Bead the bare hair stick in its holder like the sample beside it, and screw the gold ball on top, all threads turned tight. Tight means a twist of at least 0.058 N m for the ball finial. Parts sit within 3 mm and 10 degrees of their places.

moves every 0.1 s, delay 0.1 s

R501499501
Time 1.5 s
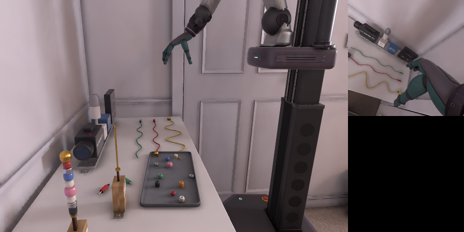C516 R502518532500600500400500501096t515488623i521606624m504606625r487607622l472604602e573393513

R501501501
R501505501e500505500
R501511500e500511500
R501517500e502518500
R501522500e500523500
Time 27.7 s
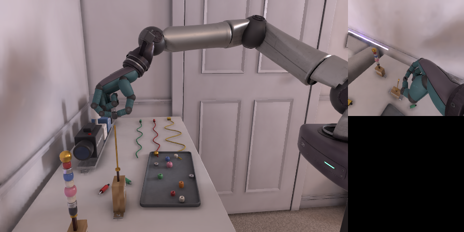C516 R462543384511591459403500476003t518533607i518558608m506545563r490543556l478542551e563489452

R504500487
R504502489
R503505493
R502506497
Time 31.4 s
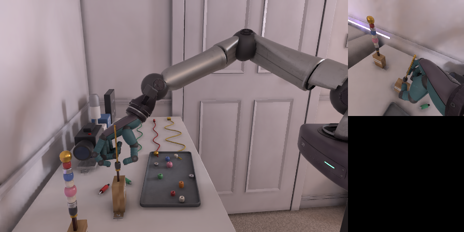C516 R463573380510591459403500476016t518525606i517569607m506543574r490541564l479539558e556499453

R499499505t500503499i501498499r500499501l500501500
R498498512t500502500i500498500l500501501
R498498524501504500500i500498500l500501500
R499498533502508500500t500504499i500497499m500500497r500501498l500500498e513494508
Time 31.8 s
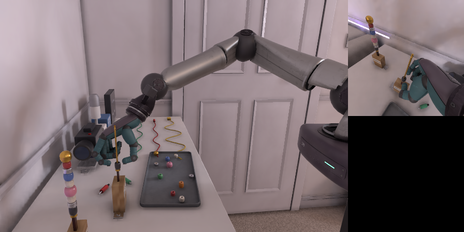C516 R462573381510591459403500476013t518527606i518567607m506543574r490540566l479539559e557500454

R503499537504514501500t499500500i500499500m499500500r500501500l501500500
R506500534504518501500t500502499i500497499m500500499r500500499l501500499
R509501529505520501500t500498501i500501501m500500502r500500501l500500501
R511502526505521500500l500500501
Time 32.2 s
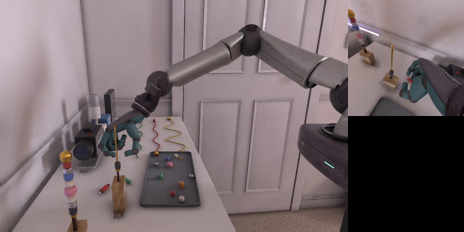C516 R463573393504592461401500489011t517529606i518565607m506543573r490541565l479539559e562494455

R512503523506522499500r500500501
R512503522506522499500
R512502520505522499500
R512502520505522499500
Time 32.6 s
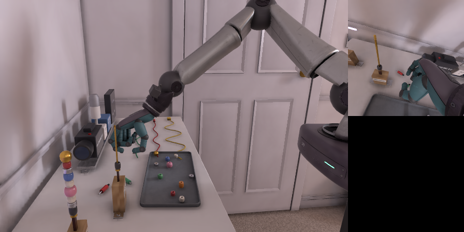C516 R466574402495594467401500515012t517528606i518566607m506543574r490540566l479539559e563473440

R512501519505522499500
R511501519505522499500
R511501519506522498500
R511502520506522498500
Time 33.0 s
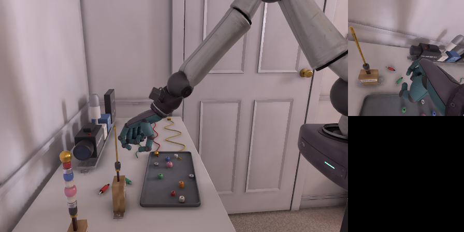C516 R470575408489596474408500540012t517528606i518566607m506543574r490540566l479539560e560460411

R512503520505522497500
R512504520505522497500
R513506520505522496500
R513506519505522496500
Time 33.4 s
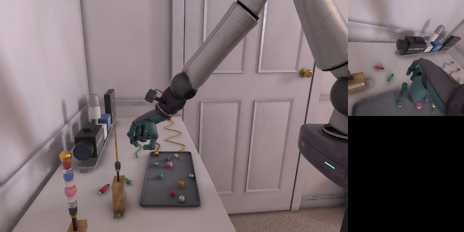C516 R473576415486597482422500562012t517528606i518566607m506543574r490540566l479539560e557459389

R514507519504522496500
R514508520504522496500e491512474
R515510521503522496500e490513481
R515513522503522496500
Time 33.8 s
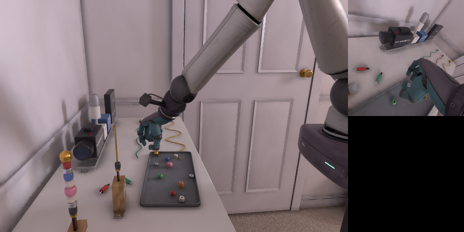C516 R478579422487599491441500580012t517528606i518566607m506543574r490540566l479539560e554462377

R515517521502520496500
R513521519502517496500
R510524515501511497500
R507526511
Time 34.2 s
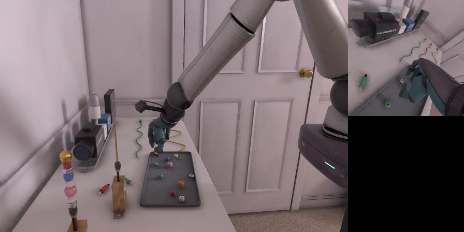C516 R483584429490599496462500592012t517528606i518566607m506543574r490540566l479539560e550468372

R504522506
R502516503
hold
hold
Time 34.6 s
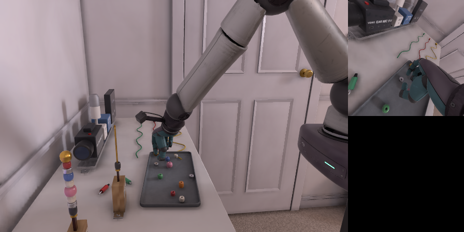C516 R484592432492600497466500594012t517528606i518566607m506543574r490540566l479539560e545474371

hold
hold
R499503502
R498507504
R498512506
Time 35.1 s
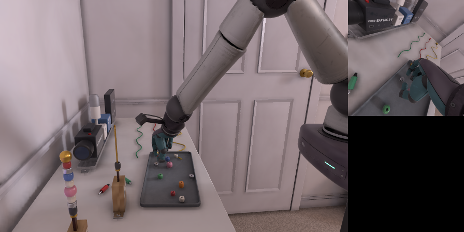C516 R484594432491600497466500594012t517528606i518566607m506543574r490540566l479539560e544475371

R498515506
R499516504
R499514502
R500510501
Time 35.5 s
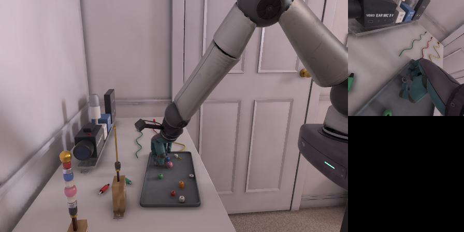C516 R483599433492600497466500594012t517528606i518566607m506543574r490540566l479539560e541479371

R501506500
hold
hold
hold
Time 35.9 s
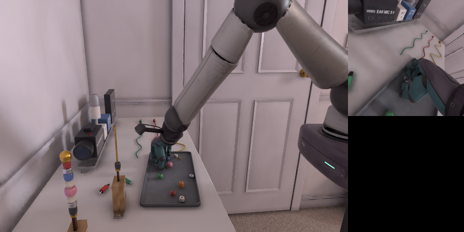C516 R483601433491600497466500594012t517528606i518566607m506543574r490540566l479539560e539481370

Rt500505500i500495500
hold
hold
Ri501495500
Rt500501500i501495500
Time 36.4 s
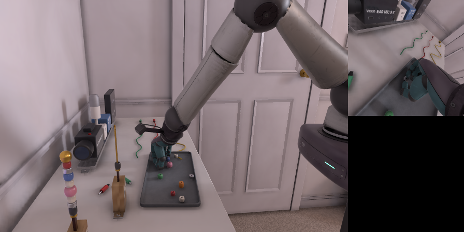C516 R483601433491600497466500594005t517532607i518561608m506543574r490540566l479539560e539481370

Rt500502500
Rt500500499i500499499
Rt500502498i500498498m500500498r500500498l500500498
Rt501504497i501496497m500500497r500500497
Rm500500497l501500497
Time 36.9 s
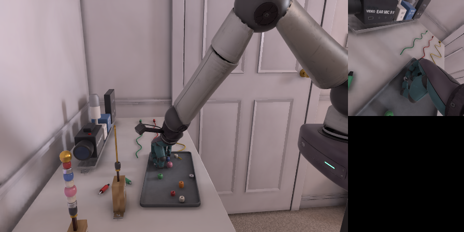C516 R483601433492600497466500594004t517532606i518559608m506543574r490540566l479539559e539481370

Rt501506498i501494498m500500497r500500497
Rm500500497r500500497l501501498
Rt500505498m500500497l500500498
Ri501494497m500500497r500500497l500500498
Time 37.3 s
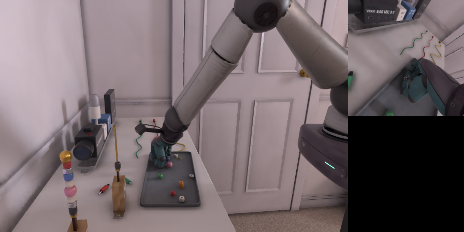C516 R483601433491600497466500594003t518533606i519559608m506544570r490540562l479540556e539481370

R500499501
R500493500m500500497r500501497l500501498
R500485500500499500500
R499471496500495500500m500500497r500501498l500501498
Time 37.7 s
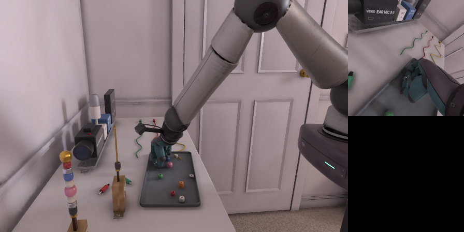C516 R483601433492600497466500594003t518533606i519559608m506544567r490540559l479540554e539481370

R498460492500490500500
R495454487500485500500m500501498r500501498l500501498
R495456485500480500500
R493461483500478500500
